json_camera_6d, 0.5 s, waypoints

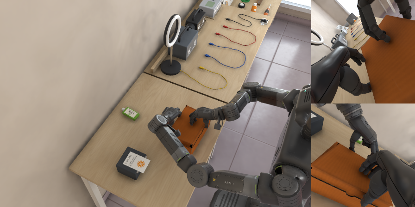R 208 110 1473, -24 60 76, -84 -53 15, 56, tips -11 -6 119, 21 65 126, 4 65 125, -12 60 121, -27 65 111. L 99 92 1524, 11 37 92, -55 79 -25, 57, tips 15 -12 124, 23 -85 125, 7 -83 125, -10 -41 64, -21 -40 58. Base. Camera 1347, -1 -62 -78
{"right": {"position": [0.208, 0.110, 1.473], "rotation": [-0.491, 0.600, -0.632, -0.836, -0.529, 0.148], "gripper": 0.056, "thumb": [-0.011, -0.006, 0.119], "index": [0.021, 0.065, 0.126], "middle": [0.004, 0.065, 0.125], "ring": [-0.012, 0.060, 0.121], "little": [-0.027, 0.065, 0.111]}, "left": {"position": [0.099, 0.092, 1.524], "rotation": [0.824, 0.485, -0.291, -0.555, 0.794, -0.248], "gripper": 0.057, "thumb": [0.015, -0.012, 0.124], "index": [0.023, -0.085, 0.125], "middle": [0.007, -0.083, 0.125], "ring": [-0.010, -0.041, 0.064], "little": [-0.021, -0.040, 0.058]}, "base": [0.000, 0.000, 0.000]}

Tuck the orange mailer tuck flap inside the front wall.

{"right": {"position": [0.231, 0.131, 1.487], "rotation": [-0.506, 0.638, -0.580, -0.834, -0.532, 0.143], "gripper": 0.054, "thumb": [-0.011, -0.006, 0.119], "index": [0.021, 0.065, 0.126], "middle": [0.004, 0.062, 0.124], "ring": [-0.012, 0.060, 0.120], "little": [-0.027, 0.064, 0.111]}, "left": {"position": [0.101, 0.095, 1.526], "rotation": [0.812, 0.498, -0.303, -0.572, 0.783, -0.246], "gripper": 0.058, "thumb": [0.015, -0.010, 0.124], "index": [0.024, -0.082, 0.125], "middle": [0.007, -0.083, 0.125], "ring": [-0.010, -0.041, 0.066], "little": [-0.021, -0.040, 0.059]}, "base": [0.000, 0.000, 0.000]}
